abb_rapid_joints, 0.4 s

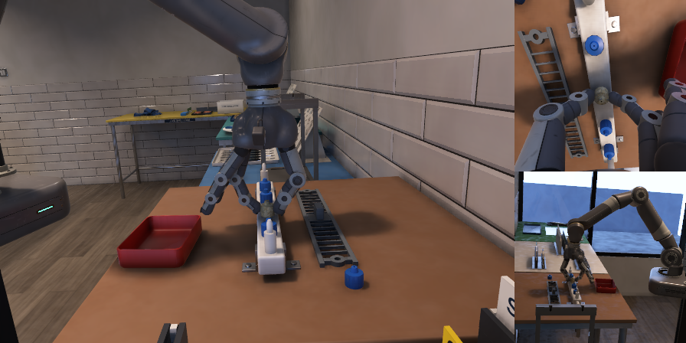R joints 2 31 32 97 -38 68 -173, 581 213 70, 0 0 -100, -98 -19 0, 20, tips 0 -20 177, 30 107 171, 0 23 176, -30 107 170. Torso joints 706. Camera 799 -387 296, -36 90 -25, 93 35 -5
MoveAbsJ [1.8,31.2,32.0,96.5,-37.9,67.9,-172.7], vmax, fine, tool0;
g_MoveTo 19.5;
Set_thumb [0.0,-20.3,176.6];
Set_index [30.3,107.0,170.5];
Set_middle [0.0,22.5,176.5];
Set_ring [-30.3,107.2,169.9];
Set_torso [706.2];

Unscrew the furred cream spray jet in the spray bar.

MoveAbsJ [4.1,31.6,35.3,97.2,-40.0,68.1,-172.3], vmax, fine, tool0;
g_MoveTo 16.0;
Set_thumb [0.0,-33.4,176.6];
Set_index [30.3,107.3,170.3];
Set_middle [0.0,29.4,176.5];
Set_ring [-30.3,106.4,170.3];
